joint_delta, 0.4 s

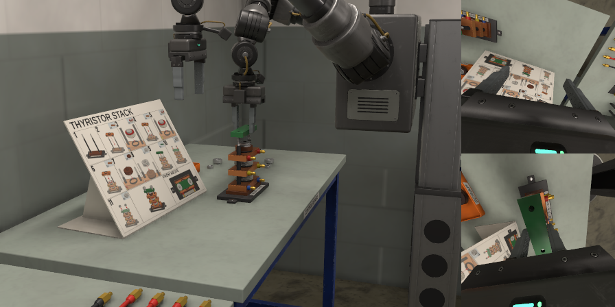R joints 112 -1 -105 111 -68 15 113, 414 1 190, 0 0 -100, -100 2 0, 36. L joints 143 39 -130 118 -70 34 161, 449 311 328, 0 0 -100, 0 100 0, 110. Torso joints 750. Base. Camera -77 1574 487, 31 -92 -22, -95 -32 0

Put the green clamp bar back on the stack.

R476495486498505473499464 L501501500502500500501500 B500500500
